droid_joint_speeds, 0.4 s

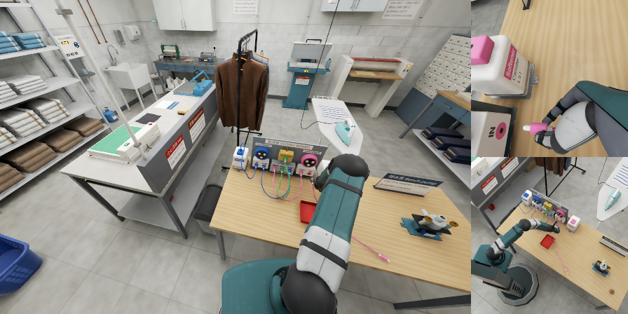R joints 37 63 87 -3 108, 614 -383 897, 81 10 -57, -37 -67 -64, 4, tips 15 33 124, 16 59 126, 7 45 63. Torso joints 769. Base. Camera 22 168 1726, 72 -5 -69, -7 -100 0

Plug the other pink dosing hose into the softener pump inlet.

[-0.05, 0.19, -0.33, 0.16, 0.04, 1.00, -0.002, -0.023, 0.009, -0.004, 0.020, 0.009, 0.000, 0.000, 0.000, 0.000, 0.000, 0.000, 0.000]
